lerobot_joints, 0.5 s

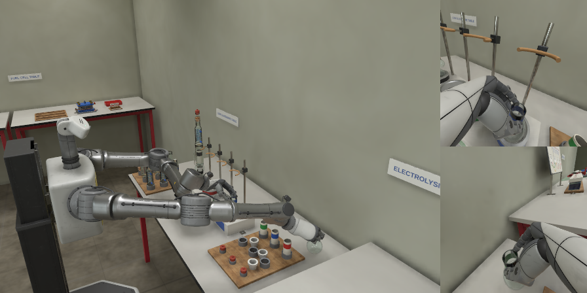R joints 80 60 -96 41 -104 28 -76, 892 -539 87, 66 25 -71, 35 -94 0, 17, tips 15 27 134, 16 71 135, 7 47 71, -11 45 62. L joints 82 14 -78 93 26 -91 155, 700 -182 140, 48 -51 -71, -73 -68 -1, 30, tips 15 -26 134, 26 -73 136, 7 -72 135, -11 -47 60. Torso joints 484. Base. Camera 13 -1412 924, 43 83 -35, 89 -46 -2
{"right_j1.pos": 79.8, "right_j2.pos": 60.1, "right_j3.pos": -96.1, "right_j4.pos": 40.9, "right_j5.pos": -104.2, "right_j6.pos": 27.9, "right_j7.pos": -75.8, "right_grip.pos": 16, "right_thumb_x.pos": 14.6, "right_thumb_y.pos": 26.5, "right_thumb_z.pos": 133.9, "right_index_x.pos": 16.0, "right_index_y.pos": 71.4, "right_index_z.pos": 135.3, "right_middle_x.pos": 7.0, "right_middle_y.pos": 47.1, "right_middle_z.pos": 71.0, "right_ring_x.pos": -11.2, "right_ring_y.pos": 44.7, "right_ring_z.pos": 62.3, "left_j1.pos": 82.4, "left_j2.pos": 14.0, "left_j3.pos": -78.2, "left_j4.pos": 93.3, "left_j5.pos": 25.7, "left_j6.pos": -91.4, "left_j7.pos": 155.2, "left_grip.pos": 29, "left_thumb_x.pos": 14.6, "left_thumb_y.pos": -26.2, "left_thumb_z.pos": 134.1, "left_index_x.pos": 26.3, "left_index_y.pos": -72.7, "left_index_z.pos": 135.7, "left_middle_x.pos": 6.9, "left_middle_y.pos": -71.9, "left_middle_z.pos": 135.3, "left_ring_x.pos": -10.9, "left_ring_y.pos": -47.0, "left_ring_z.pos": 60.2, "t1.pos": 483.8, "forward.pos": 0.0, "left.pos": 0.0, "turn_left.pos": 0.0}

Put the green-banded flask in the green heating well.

{"right_j1.pos": 88.2, "right_j2.pos": 66.6, "right_j3.pos": -98.9, "right_j4.pos": 57.1, "right_j5.pos": -113.4, "right_j6.pos": 36.3, "right_j7.pos": -63.2, "right_grip.pos": 2, "right_thumb_x.pos": 15.6, "right_thumb_y.pos": 44.4, "right_thumb_z.pos": 128.9, "right_index_x.pos": 19.1, "right_index_y.pos": 53.5, "right_index_z.pos": 129.2, "right_middle_x.pos": 7.0, "right_middle_y.pos": 48.1, "right_middle_z.pos": 68.0, "right_ring_x.pos": -11.2, "right_ring_y.pos": 45.7, "right_ring_z.pos": 60.3, "left_j1.pos": 83.8, "left_j2.pos": 14.3, "left_j3.pos": -76.2, "left_j4.pos": 93.8, "left_j5.pos": 27.2, "left_j6.pos": -92.7, "left_j7.pos": 153.7, "left_grip.pos": 41, "left_thumb_x.pos": 13.3, "left_thumb_y.pos": -18.8, "left_thumb_z.pos": 134.2, "left_index_x.pos": 26.5, "left_index_y.pos": -81.5, "left_index_z.pos": 135.8, "left_middle_x.pos": 6.8, "left_middle_y.pos": -79.8, "left_middle_z.pos": 135.4, "left_ring_x.pos": -10.9, "left_ring_y.pos": -46.0, "left_ring_z.pos": 63.2, "t1.pos": 483.8, "forward.pos": 0.0, "left.pos": -0.1, "turn_left.pos": 0.0}
